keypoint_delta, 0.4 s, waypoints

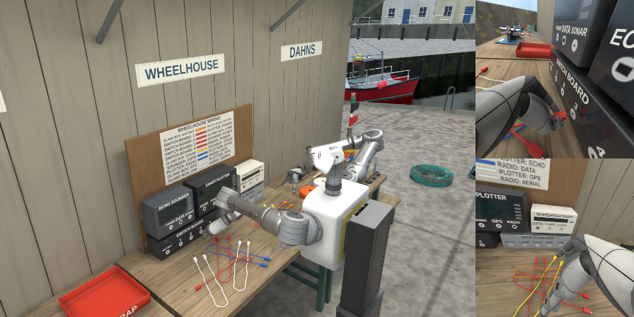R 269 915 1750, -39 91 -17, -40 0 92, 71, tips 9 -10 133, 17 108 136, 7 47 81, -11 44 71. L -214 1121 1598, -51 75 42, 63 0 77, 4, tips 16 -35 134, 17 -60 135, 7 -49 67, -11 -47 60. Base. Camera 1168, -1 38 92, 100 3 0

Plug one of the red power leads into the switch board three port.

R500500500502500496499500504t500500500i500505498m500500500r500500500 L490500508497500497502500504t497480494i503518493m500500500r500499500 B500500500
